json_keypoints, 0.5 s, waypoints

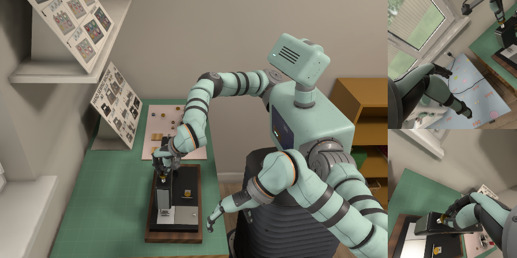R 551 94 273, -1 0 -100, 73 -69 -1, 6, tips 13 30 104, 20 48 105, 5 49 106. L 414 364 342, -1 0 -100, -100 0 1, 81, tips 13 10 103, 18 -89 104, 3 -90 105. Base. Camera 604 810 966, -16 -79 -59, -98 18 3
{"right": {"points": [552.5, 93.9, 393.4, 541.8, 102.4, 273.5, 560.6, 84.7, 273.4], "thumb": [12.6, 30.1, 104.3], "index": [19.5, 48.1, 105.1], "middle": [5.2, 48.9, 106.1]}, "left": {"points": [414.3, 364.6, 461.9, 363.4, 364.3, 342.1, 464.0, 364.4, 341.6], "thumb": [12.7, 10.3, 103.3], "index": [17.8, -89.0, 104.3], "middle": [3.4, -89.5, 105.2]}, "base": [0.0, 0.0, 0.000]}

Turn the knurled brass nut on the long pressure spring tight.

{"right": {"points": [550.0, 92.0, 394.7, 536.8, 89.7, 274.7, 562.5, 94.7, 274.7], "thumb": [13.0, 30.2, 104.1], "index": [19.4, 48.4, 104.9], "middle": [5.2, 49.5, 105.5]}, "left": {"points": [413.8, 362.8, 462.8, 363.1, 362.6, 343.0, 463.7, 362.8, 342.6]}, "base": [-0.1, 0.0, 0.001]}
